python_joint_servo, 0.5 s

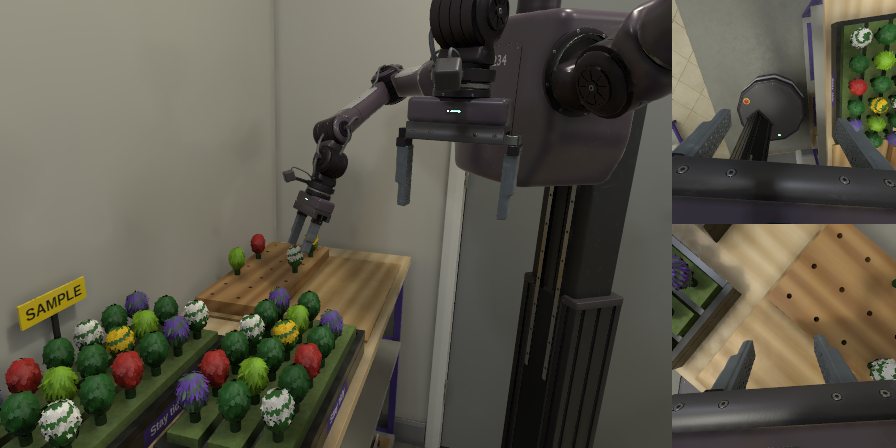R joints 63 87 -92 124 -43 -24 102, 405 -313 182, 37 9 -92, 24 -97 0, 62. L joints 157 62 -135 137 -83 31 -159, 332 258 417, 0 0 -100, 72 -70 0, 110. Torso joints 834. Base. Camera 616 760 546, -26 -93 -28, -96 26 2
right.servo_j([1.108, 1.511, -1.612, 2.168, -0.753, -0.411, 1.782])
right.gripper.move(0.062)
left.servo_j([2.748, 1.086, -2.354, 2.391, -1.447, 0.543, -2.776])
left.gripper.move(0.110)
torso.move(0.834)
base.move(0.000, 0.000, 0.000)

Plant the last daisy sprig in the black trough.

right.servo_j([1.031, 1.700, -1.620, 1.976, -0.600, -0.142, 1.498])
left.servo_j([2.746, 1.084, -2.354, 2.390, -1.446, 0.542, -2.776])
base.move(0.000, 0.000, -0.001)
